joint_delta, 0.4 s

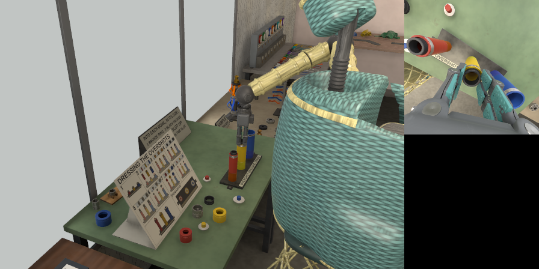R joints 123 69 35 126 -95 -65 25, 554 -380 178, 0 -1 -100, 46 -89 1, 35. Torso joints 831. Base. Camera -238 1031 1064, 52 -71 -47, -81 -59 0

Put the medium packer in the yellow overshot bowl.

R501500499501499501501511 B500500500
